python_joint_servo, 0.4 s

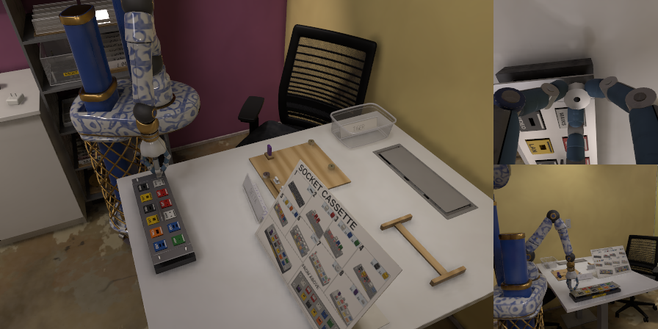R joints 68 31 -11 136 26 14 -93, 122 -309 68, 1 -1 -100, 98 -19 1, 20, tips 0 -17 146, 17 9 146, -15 9 146. Torso joints 525. Base. Camera 514 -1331 962, -5 77 -64, 100 5 -2
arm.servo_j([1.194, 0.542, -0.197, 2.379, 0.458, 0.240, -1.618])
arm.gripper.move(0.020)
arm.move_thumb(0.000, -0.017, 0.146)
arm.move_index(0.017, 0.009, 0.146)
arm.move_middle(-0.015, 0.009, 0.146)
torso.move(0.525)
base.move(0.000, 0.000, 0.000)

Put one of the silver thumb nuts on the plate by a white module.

arm.servo_j([0.981, 0.578, -0.420, 2.385, 0.838, 0.305, -1.017])
arm.gripper.move(0.005)
arm.move_thumb(0.000, -0.008, 0.142)
arm.move_index(0.004, 0.003, 0.139)
arm.move_middle(-0.003, 0.003, 0.140)
